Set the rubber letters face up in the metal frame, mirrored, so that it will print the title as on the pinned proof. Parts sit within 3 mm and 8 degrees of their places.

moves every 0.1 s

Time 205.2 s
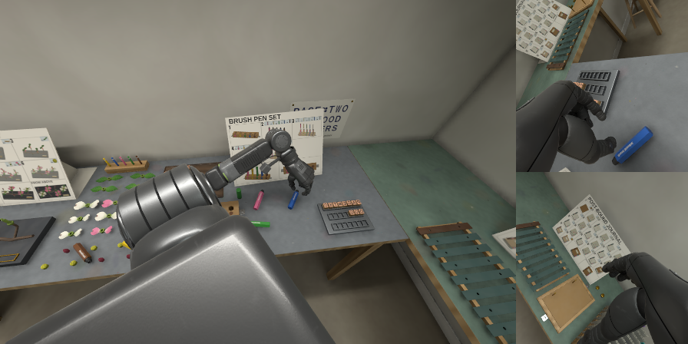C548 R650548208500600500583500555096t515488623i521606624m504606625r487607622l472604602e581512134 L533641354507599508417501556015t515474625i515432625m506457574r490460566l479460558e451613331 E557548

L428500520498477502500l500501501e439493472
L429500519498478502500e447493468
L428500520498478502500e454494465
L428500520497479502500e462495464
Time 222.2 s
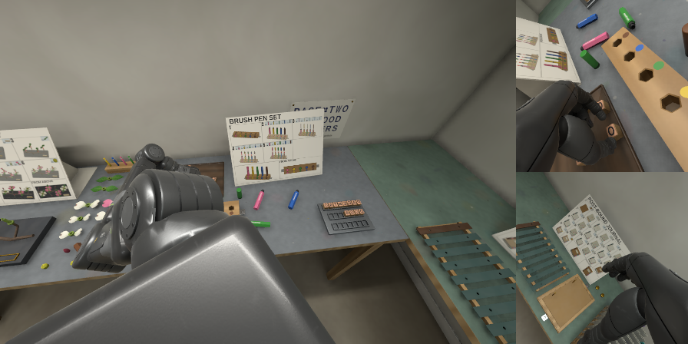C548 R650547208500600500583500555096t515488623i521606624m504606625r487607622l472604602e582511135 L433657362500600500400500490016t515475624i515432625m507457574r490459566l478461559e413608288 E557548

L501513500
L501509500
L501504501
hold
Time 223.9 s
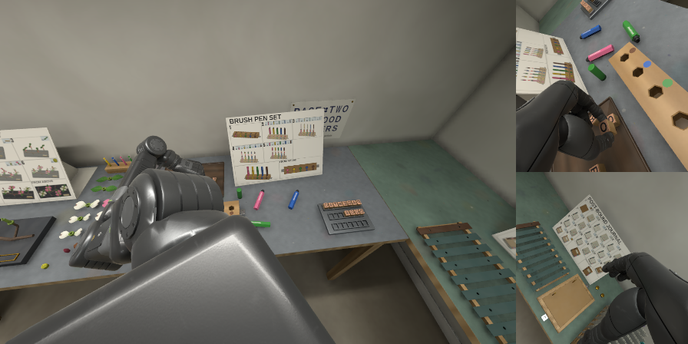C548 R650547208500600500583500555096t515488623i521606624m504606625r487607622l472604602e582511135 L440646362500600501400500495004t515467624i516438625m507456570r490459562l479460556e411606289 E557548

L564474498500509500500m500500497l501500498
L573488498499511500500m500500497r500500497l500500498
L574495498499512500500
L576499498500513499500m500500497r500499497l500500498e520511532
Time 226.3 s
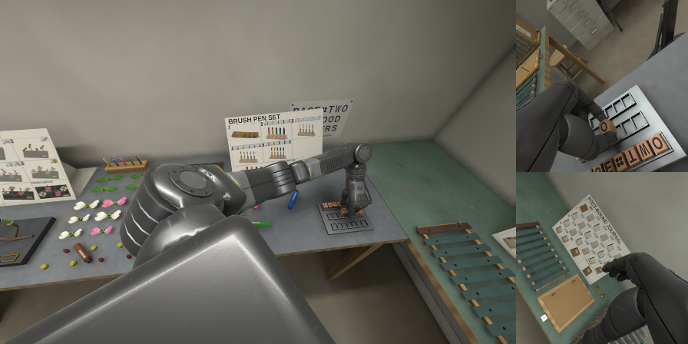C548 R650548208500600500583500555096t515488623i521606624m504606625r487607622l472604602e580511134 L579652338501600500488500599005t516467624i516438625m507455563r490457556l478458551e510602333 E557548

hold
hold
hold
hold
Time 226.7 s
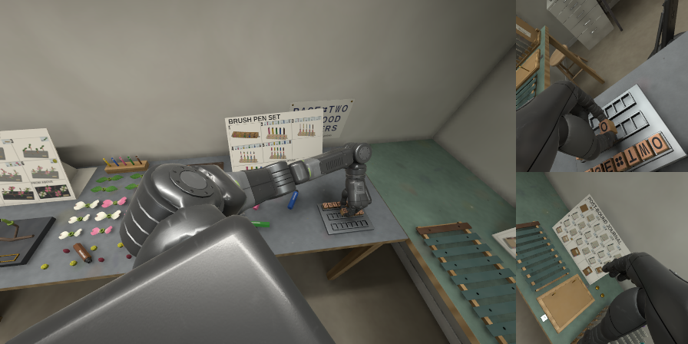C548 R650548208500600500583500555096t515488623i521606624m504606625r487607622l472604602e580511134 L580652338501600500488500599005t517467624i516438625m507455563r490457556l478458551e510602333 E557548

L497499500
hold
hold
hold
hold
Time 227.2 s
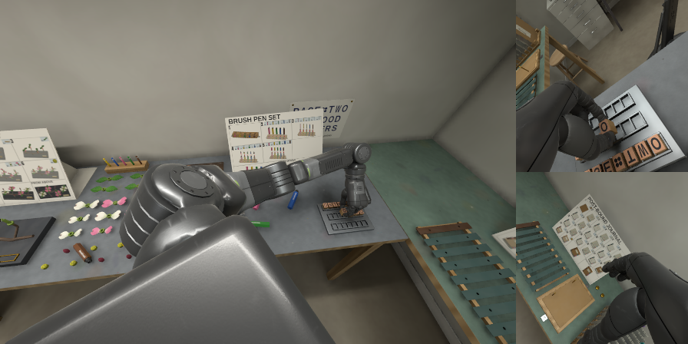C548 R650548208500600500583500555096t515488623i521606624m504606625r487607622l472604602e581511134 L579652338501600500488500599005t517467624i516438625m507455563r490457556l478458551e510602333 E557548

L499500501499501499500
L499501502
L499506502499501499500
L499510501
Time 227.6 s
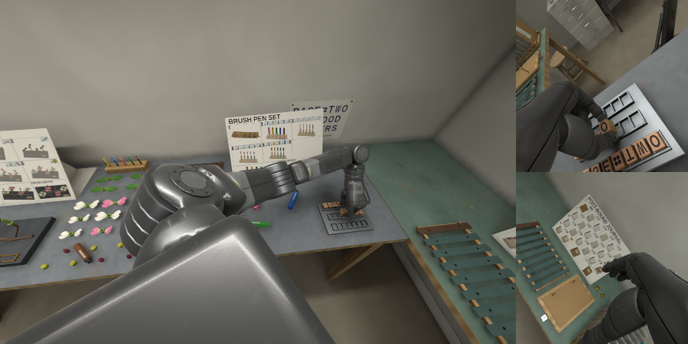C548 R650548208500600500583500555096t515488623i521606624m504606625r487607622l472604602e580511134 L579654338502600499489501599005t517467624i516438625m507455563r490457556l478458551e510602333 E557548

L499509501
hold
L499499500t503469486
hold
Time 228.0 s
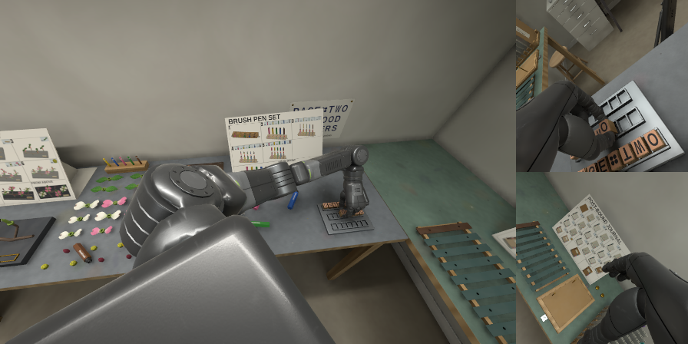C548 R650548208500600500583500555096t515488623i521606624m504606625r487607622l472604602e580511134 L579656338502600499489501599005t516467624i516438625m507455563r490457556l478458551e511602332 E557548

L498499500
hold
L498501501
L498503500
L498504500
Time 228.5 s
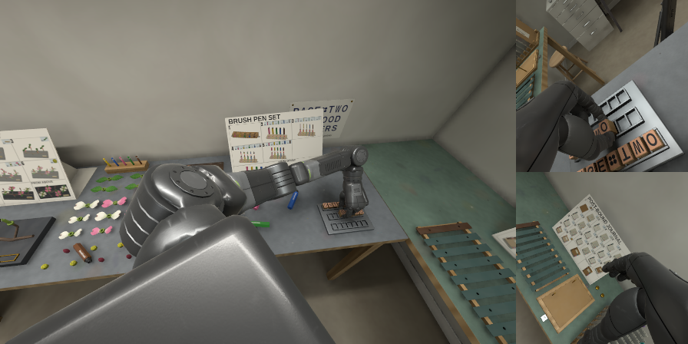C548 R650548208500600500583500555096t515488623i521606624m504606625r487607622l472604602e580511134 L579656338502600499489501599005t516467624i516438625m507455563r490457556l478458551e511602332 E557548

L499505500
L499506500
L499505500
hold
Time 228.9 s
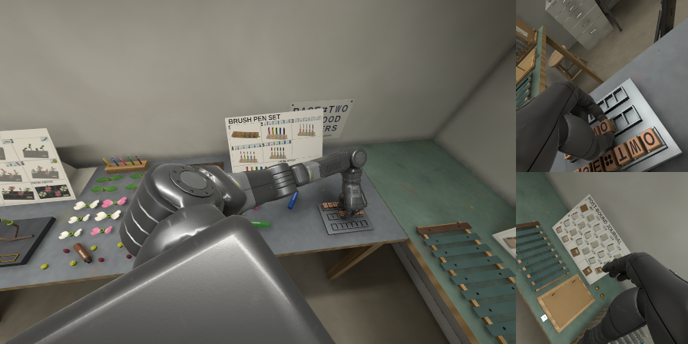C548 R650548208500600500583500555096t515488623i521606624m504606625r487607622l472604602e580511134 L579659338502600499489501599005t516467624i516438625m507455563r490457556l478458551e511602332 E557548

hold
L499501500t502478492i504523491
Lt501493498i501507498
L498501500500499500500t500501500i499500500
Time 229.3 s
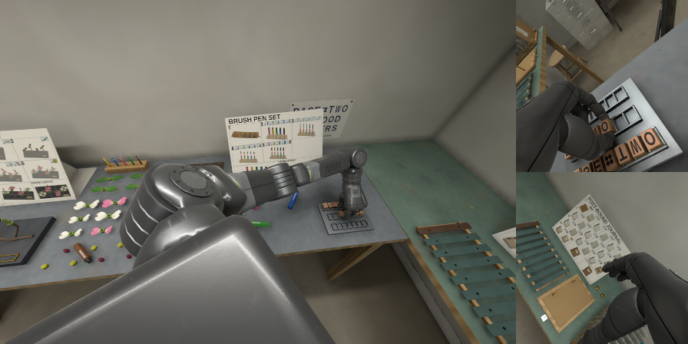C548 R650548208500600500583500555096t515488623i521606624m504606625r487607622l472604602e581511134 L579659338502600499489501599005t516467624i519438625m507455563r490457556l478458551e511602332 E557548

Lt499501500i497499500
L498500501500499500500t500501500i499498500
Lt500502500i499498500
L499499501500499500500t500505500i499495500m500501502r500501502l500501501
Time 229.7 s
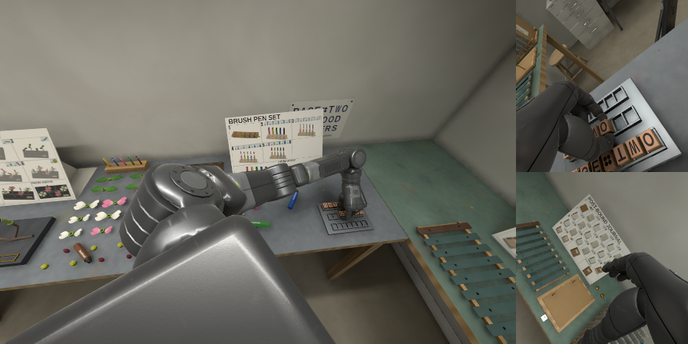C548 R650548208500600500583500555096t515488623i521606624m504606625r487607622l472604602e581511134 L579659338502600499488501599010t516470624i516435626m507455563r490457556l478458551e511603332 E557548

L499496500t499506500i499495500m500501506r500502503l500501504
L498487500500498500500t500503500r500501503l500501503
L496476501500495500500t500501500i500501500m499500506r500501506l501501505
L483465506500486500500i500502500m499500503
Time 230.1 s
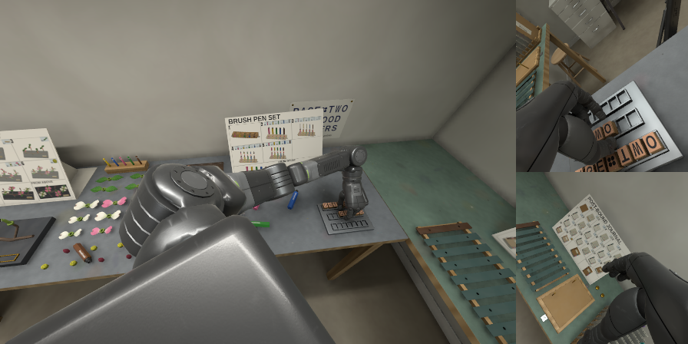C548 R650548208500600500583500555096t515488623i521606624m504606625r487607622l472604602e580511134 L579655338502600499485501599016t515474624i515431626m507457569r490459561l478460555e509603333 E557548

L468459512500477500500r500501505l500500503
L448466518500471500500m500500502r500500502l500500502
L437478522499469500500r500500502
L429490524499469501500m500500502
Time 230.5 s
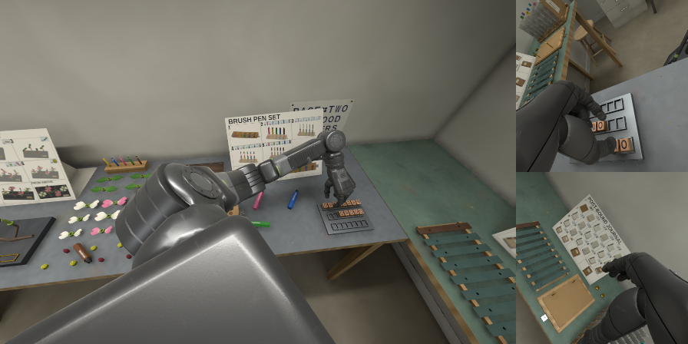C548 R650548208500600500583500555096t515488623i521606624m504606625r487607622l472604602e580511134 L562642344502600500452501588015t515474624i515432626m506457572r490459565l478460559e485610337 E557548

L429496524499471501500m500500502e420509496
L428499523500473501500l501500501e421504490
L428500522500474501500e423499484
L428499521500475501500e427495479
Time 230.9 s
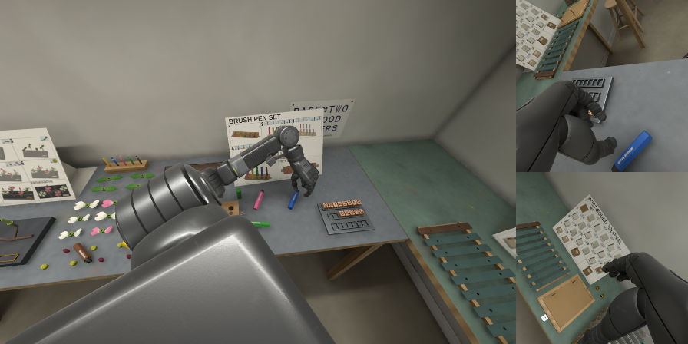C548 R650548208500600500583500555096t515488623i521606624m504606625r487607622l472604602e581511134 L535641353502600501423501564015t515474624i515432626m506457574r490459566l479460559e454612334 E557548

L427500519499476501500e433494473
L426500516499478501500e440494467
L427500514500480501500e448495462
L426500511500481501500e455496459
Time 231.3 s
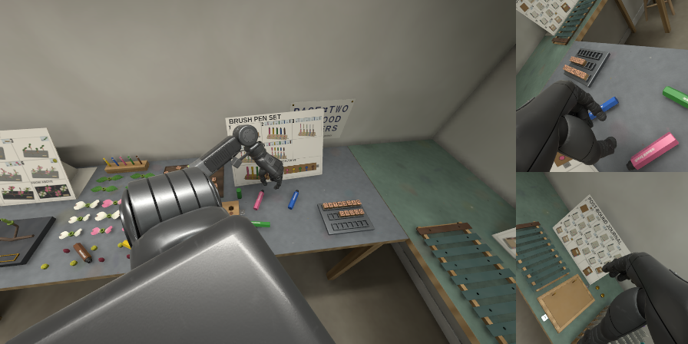C548 R650548208500600500583500555096t515488623i521606624m504606625r487607622l472604602e581512134 L507641360501600501407501538015t515474624i515432626m506457574r490459566l479460560e431610321 E557548

L427501509500482501500e463497458
L426501507499484501500e469497458
L426501506499485501500
L426503504499487501500
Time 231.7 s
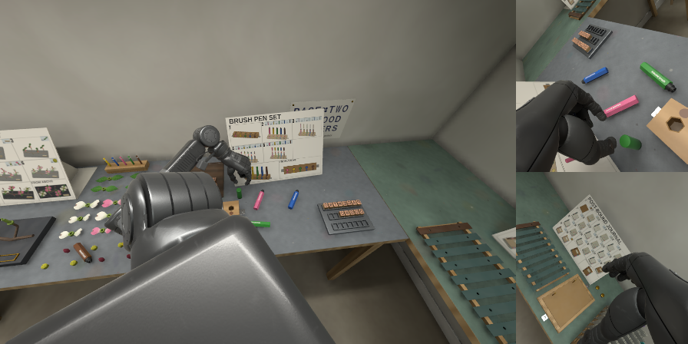C548 R650547208500600500583500555096t515488623i521606624m504606625r487607622l472604602e581511134 L478641363501600501401501516015t515474624i515432626m506457574r490459566l479460560e418608305 E557548

L427506504499488501500
L431514503499490501500
L440523503500492501500
L458529502500494501500
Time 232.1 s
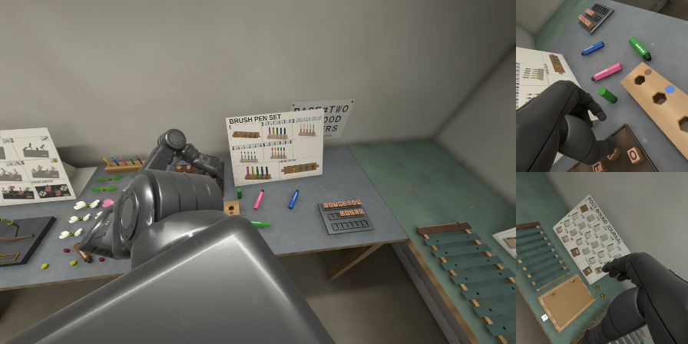C548 R650547208500600500583500555096t515488623i521606624m504606625r487607622l472604602e582511135 L451645364501600500400501501015t515474624i515432626m506457574r490459566l479460560e412606294 E557548

L477529501500496501500
L493520501
hold
hold
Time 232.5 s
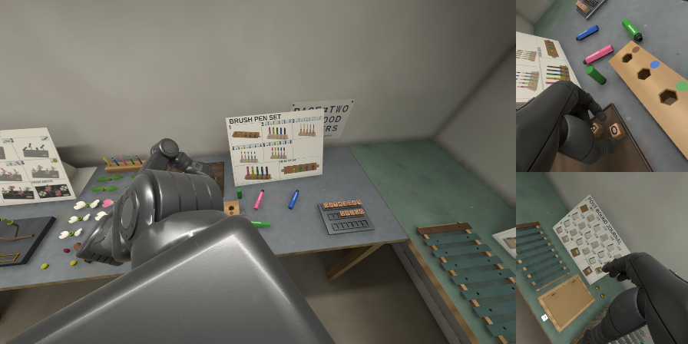C548 R650547208500600500583500555096t515488623i521606624m504606625r487607622l472604602e582511135 L445653364500600500400500498015t515474624i515432626m506457574r490459566l479460560e413607292 E557548

hold
hold
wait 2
L502500500
L503500501
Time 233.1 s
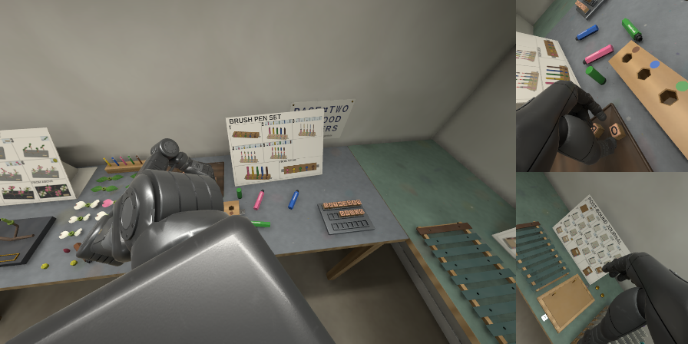C548 R650547208500600500583500555096t515488623i521606624m504606625r487607622l472604602e582511135 L445653364500600500400500498015t515474624i515432626m506457574r490459566l479460560e413607292 E557548

hold
hold
hold
L500505500
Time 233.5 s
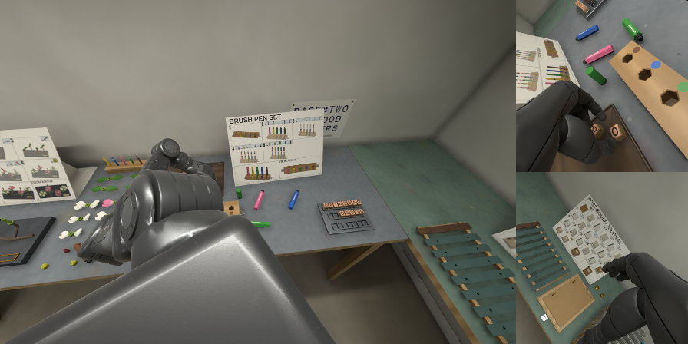C548 R650547208500600500583500555096t515488623i521606624m504606625r487607622l472604602e582511135 L446653364500600500400500498015t515474624i515432626m506457574r490459566l479460560e413607292 E557548

L500511499500501500500
L500516499
L500515500
L500513500
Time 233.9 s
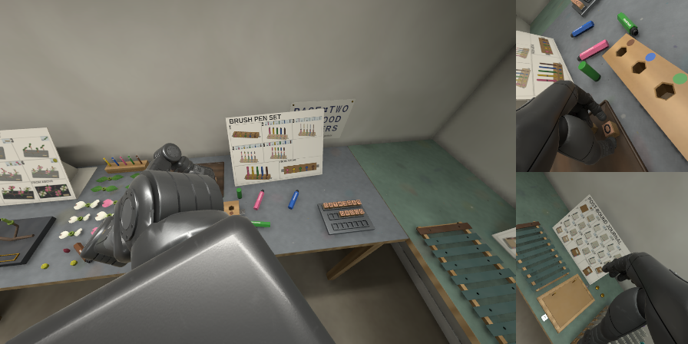C548 R650547208500600500583500555096t515488623i521606624m504606625r487607622l472604602e582511135 L445659364500600500400500499015t515474624i515432626m506457574r490459566l479460560e414609292 E557548

L501509500
hold
L501501501
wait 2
Lt500495500i500506500
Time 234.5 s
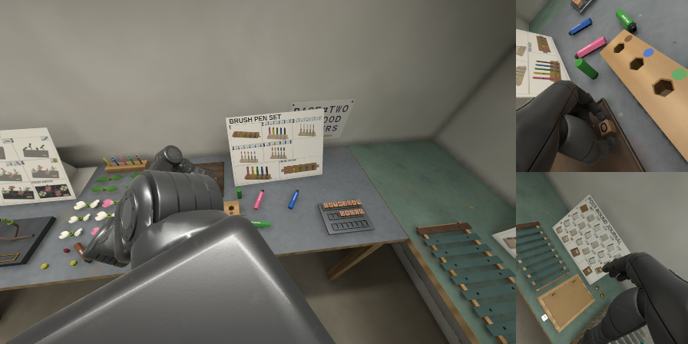C548 R650547208500600500583500555096t515488623i521606624m504606625r487607622l472604602e582511135 L445661364500600500400500499015t515474624i515432626m506457574r490459566l479460560e415609292 E557548

hold
L501499500500501500500i500506500
Lt500496500i501506500
Lt500495499i501507498
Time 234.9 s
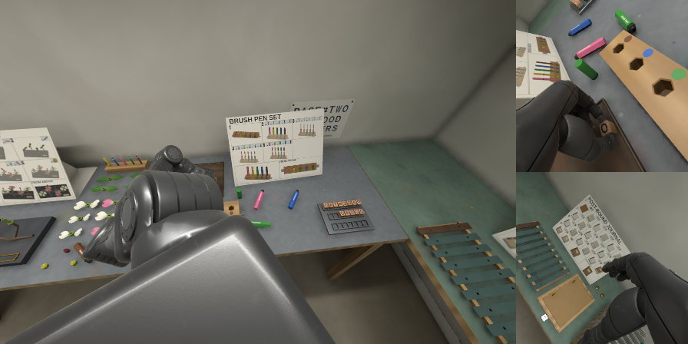C548 R650547208500600500583500555096t515488623i521606624m504606625r487607622l472604602e582511135 L446661364500600501400500499009t515471624i515438626m506457574r490459566l479460560e414609292 E557548

L501498500t501482494i503518493m500499498r500500498l500500498
L501488500t503470487i505528486m500500497r500500497
L503475501t504467485i506530484m500500497r500500497l501500497
L513459504500502500500i506531484m500500497r500500497
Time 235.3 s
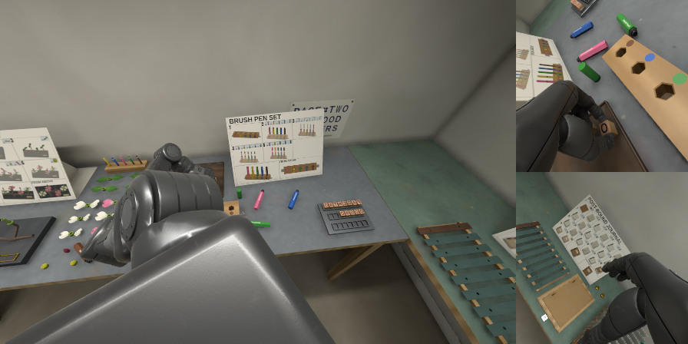C548 R650547208500600500583500555096t515488623i521606624m504606625r487607622l472604602e582511135 L446658364500600501400500500005t515469624i516440625m506456572r490459564l479460558e413608292 E557548

L527453506499505500500m500500497r500500497l501499498
L547460511500508500500i506532484m500500497r500500497l500500498
L562475513500509500500m500500497r500500497l500500498
L572489512500511500500
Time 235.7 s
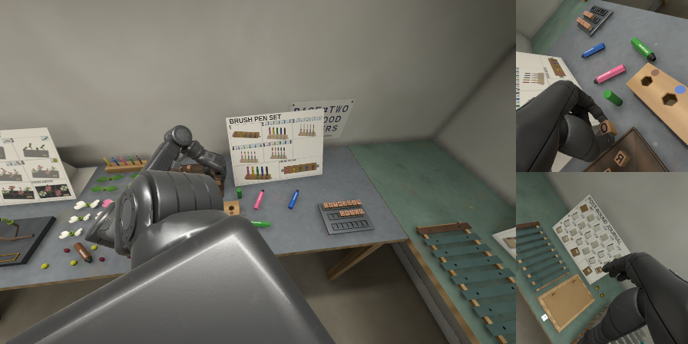C548 R650547208500600500583500555096t515488623i521606624m504606625r487607622l472604602e582511135 L461642367500600501400500508005t515468624i516440625m506456568r490460560l479460555e414606302 E557548

L574495507500513500500m500500497r500499497l500499498
L575499500500514500500
L574500493500515499500m500500497r500499498l500499498
L575500486500517499500
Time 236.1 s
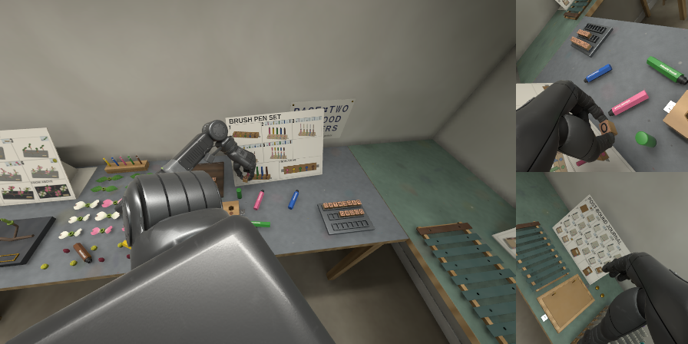C548 R650547208500600500583500555096t515488623i521606624m504606625r487607622l472604602e581511134 L490641368499600500404499526005t515468624i516440625m507456564r490459557l478459552e423606317 E557548

L573499482500519499500
L573499479500520499500m500499499r500499499l500499499e543504533
L572499477500522499500e550507530
L571500475500523499500e557509526
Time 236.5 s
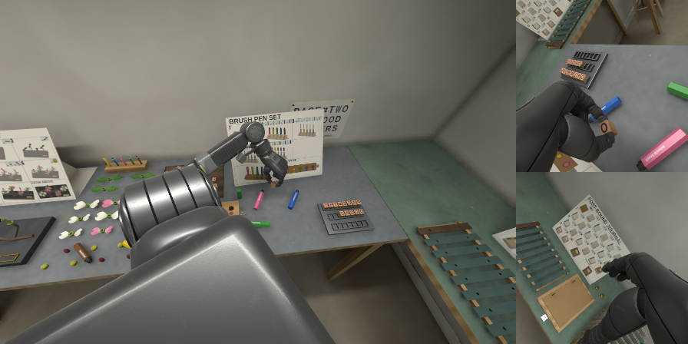C548 R650548208500600500583500555096t515488623i521606624m504606625r487607622l472604602e581511134 L514641362499600500412499548005t515468624i516440625m507455563r490458556l478458551e439608331 E557548

L570500473500524499500e563509521
L571500471500526498500
L570499471500527498500
L570501471500529499500
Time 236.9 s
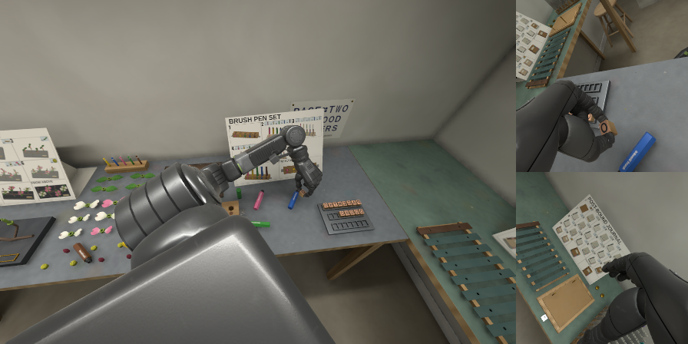C548 R650548208500600500583500555096t515488623i521606624m504606625r487607622l472604602e581511134 L544642350500600500436500577006t515468624i516440625m507455563r490458556l478458551e465610338 E557548

L569503472500530499500
L564510473500530499500
L556518477500529499500
L538524483501524499500
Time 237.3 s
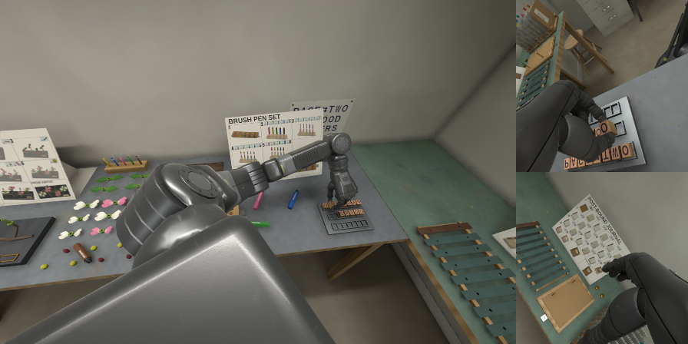C548 R650548208500600500583500555096t515488623i521606624m504606625r487607622l472604602e581511134 L567644341501600500467500594006t515468624i516440625m507455563r490458556l478458551e495606337 E557548

L520523491501518499500
L505516497
L500506500500503499500
hold
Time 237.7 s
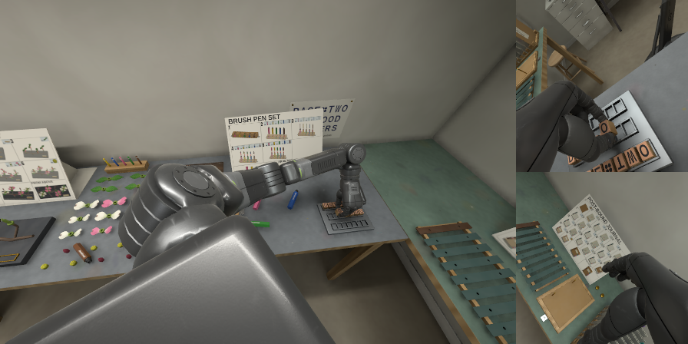C548 R650548208500600500583500555096t515488623i521606624m504606625r487607622l472604602e580511134 L574652337501600500487500599006t515468624i516440625m507455563r490458556l478458551e504604335 E557548

hold
hold
hold
hold
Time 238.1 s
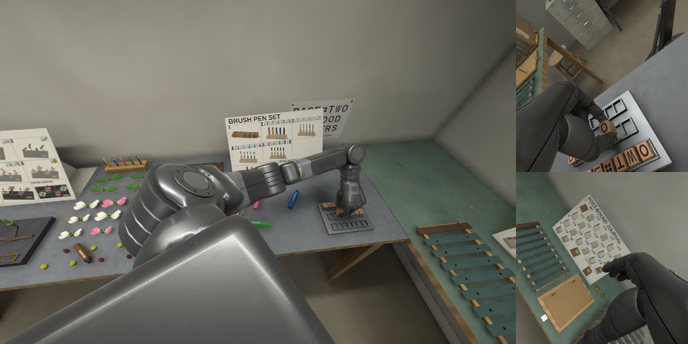C548 R650548208500600500583500555096t515488623i521606624m504606625r487607622l472604602e580511134 L575652337501600500487500599006t515468624i516440625m507455563r490458556l478458551e504604335 E557548

L498499500
hold
hold
L498499501
hold
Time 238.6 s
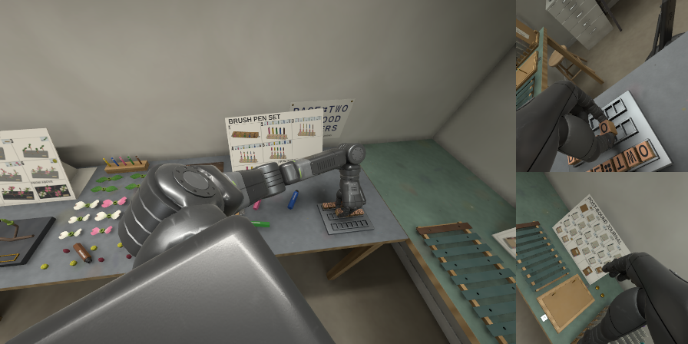C548 R650548208500600500583500555096t515488623i521606624m504606625r487607622l472604602e581511134 L575652337501600500487500599006t515468624i516440625m507455563r490458556l478458551e504605335 E557548

hold
L499501501498500500500
L499504501
L499507501498500499500
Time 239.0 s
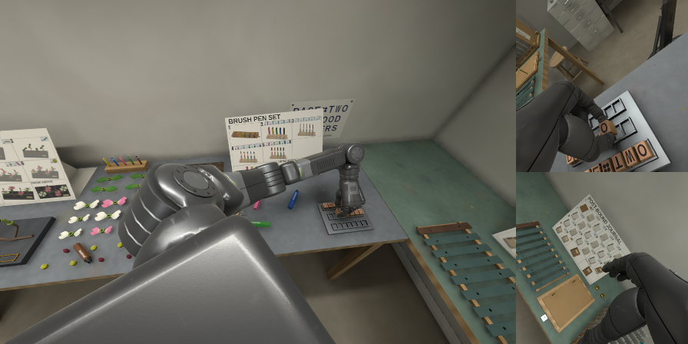C548 R650548208500600500583500555096t515488623i521606624m504606625r487607622l472604602e581511134 L574653337501600499487501599006t515468624i516440625m507455563r490458556l478458551e504604335 E557548

L498509501
L498507501
hold
hold
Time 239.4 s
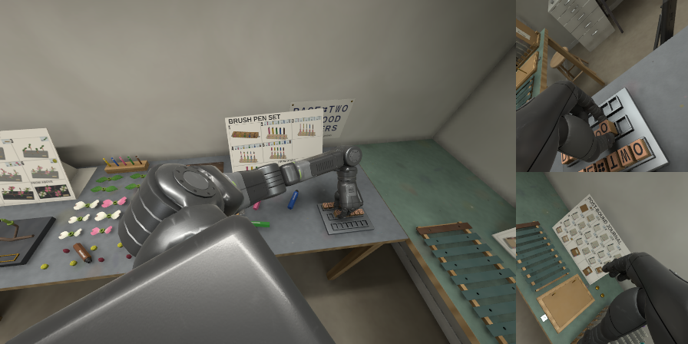C548 R650548208500600500583500555096t515488623i521606624m504606625r487607622l472604602e580511134 L574656338502600498487502599006t515468624i516440625m507455563r490458556l478458551e504605334 E557548

hold
L499499500
L499500500
L499502500
L499504500
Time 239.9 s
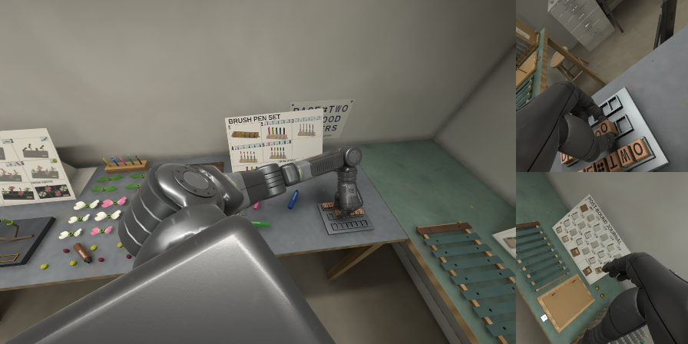C548 R650548208500600500583500555096t515488623i521606624m504606625r487607622l472604602e580511134 L574656337502600498487502599006t515468624i516440625m507455563r490458556l478458551e504605334 E557548

L499506500t505469486r499499500
L499506500
L499505500
L499503500
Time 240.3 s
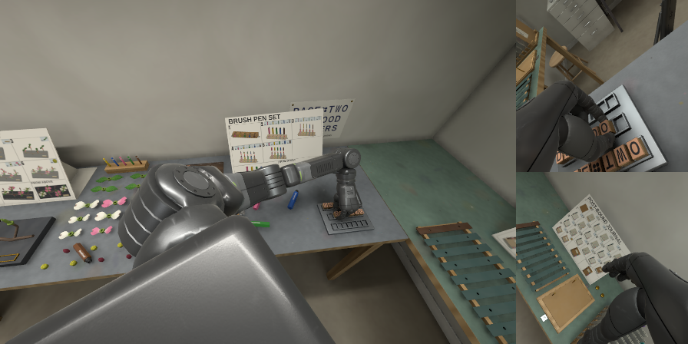C548 R650548208500600500583500555096t515488623i521606624m504606625r487607622l472604602e580511134 L574659337502600498487502599006t516468624i516440625m507455563r490457556l478458551e505605333 E557548

hold
hold
L499499500
hold
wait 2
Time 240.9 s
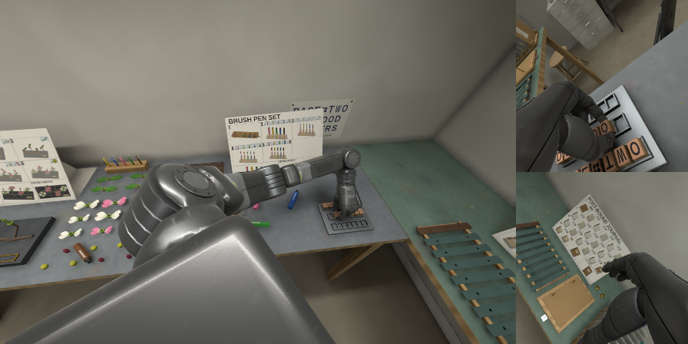C548 R650548208500600500583500555096t515488623i521606624m504606625r487607622l472604602e580511134 L574659337502600498487502599006t516468624i516440625m507455563r490457556l478458551e505605333 E557548

L499500500t503474490i505526488
L499501500500499500500t501490497i502511497
Lt500501500i500499500
Lt500501500i500499500
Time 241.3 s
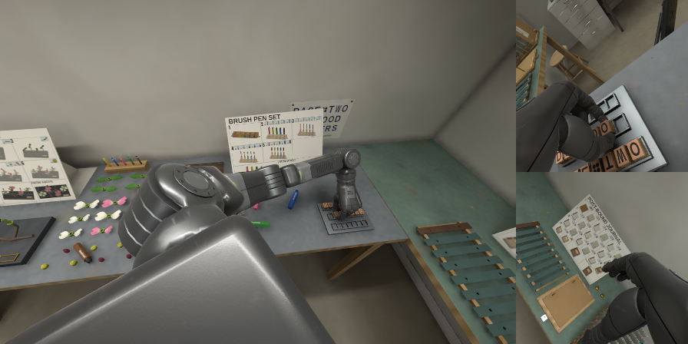C548 R650548208500600500583500555096t515488623i521606624m504606625r487607622l472604602e581511134 L575659337502600498486502599008t516469624i516439626m507455563r490457556l478458551e505605333 E557548

L498500501500499500500t500501500i499498500
Lt500501500i500498500
L499499501t500504500i500495500m500500501r500500501l500500501
L499496500500499500500t500505500i500495500m500501505r500502503l501502503
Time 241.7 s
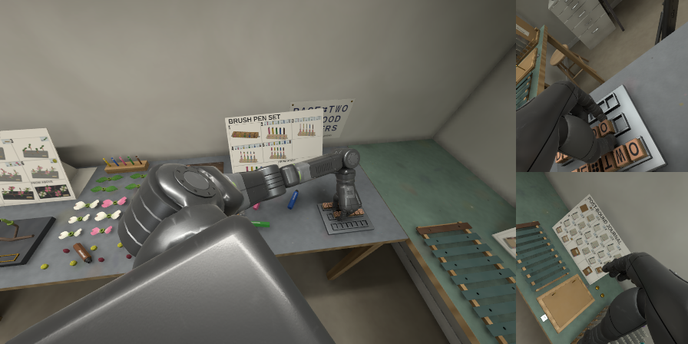C548 R650548208500600500583500555096t515488623i521606624m504606625r487607622l472604602e580511134 L574659338502600498486502599012t516472624i515435626m507455563r490457556l478458551e504606333 E557548

L499487500500498500500t499503500m500501504r500501503l501503504
L496477501500494500500m500502505r500502506l500501503
L486467504500484500500m500502505l500500502
L473462508500473500500r500500504l500500502
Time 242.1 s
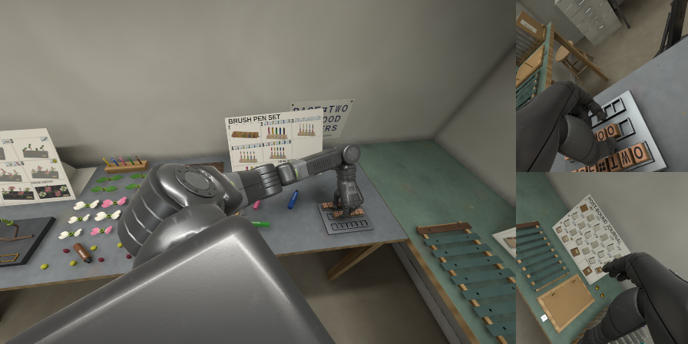C548 R650548208500600500583500555096t515488623i521606624m504606625r487607622l472604602e580511134 L573652338502600499477502597015t515475624i515431626m507458569r490460562l478460555e499607335 E557548

L458467512500465500500m500500502r500500502
L447477515499462500500m500500502r500500502l501500502
L440488516499460500500m500499502r500500502
L440494517499461500500l500500502
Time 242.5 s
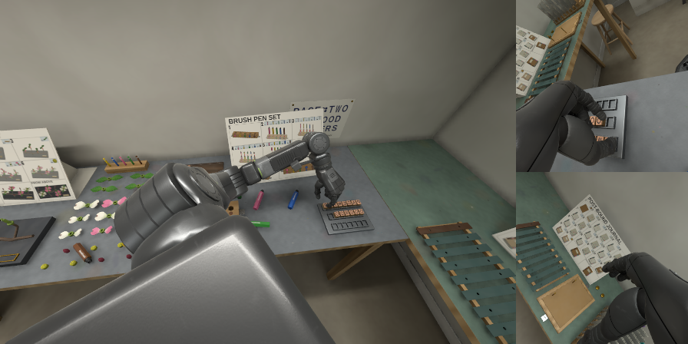C548 R650548208500600500583500555096t515488623i521606624m504606625r487607622l472604602e581511134 L555642343503600499434502575015t515475624i515431626m507458572r490460565l478460558e472612337 E557548

L439497517500461501500r500500501e420503482
L440499517500462501500m499499501l500500501e426500474
L441500516500462501500e431499467
L441500516500462500500m500499501l501501501e439499461
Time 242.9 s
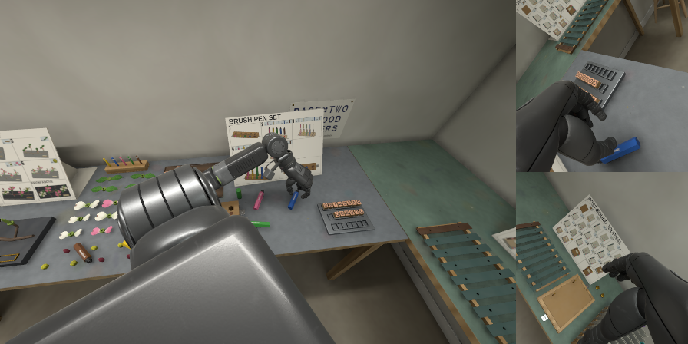C548 R650548208500600500583500555096t515488623i521606624m504606625r487607622l472604602e581512134 L532641349502600501405502532016t515475624i515431626m506457573r490460566l478460559e442613327 E557548

L441500517500461500500e447501454
L441500517500461501500e458503449
L441501518499461501500
L441501518499462501500
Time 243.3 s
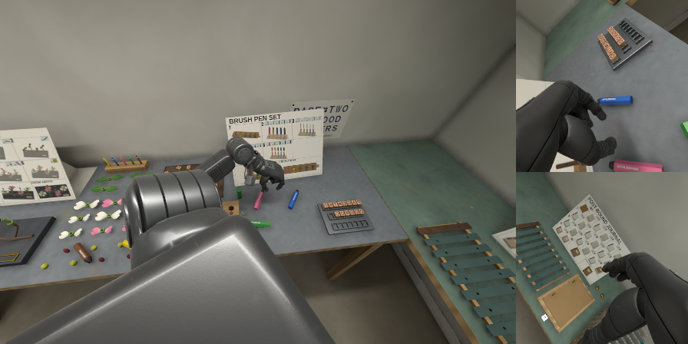C548 R650547208500600500583500555096t515488623i521606624m504606625r487607622l472604602e581511134 L512641355502600501401502486016t515475624i515431626m507456574r490460566l479461560e425613308 E557548

L441501518500462501500
L441501518500461502500
L442501519500461501500
L442501519499461501500
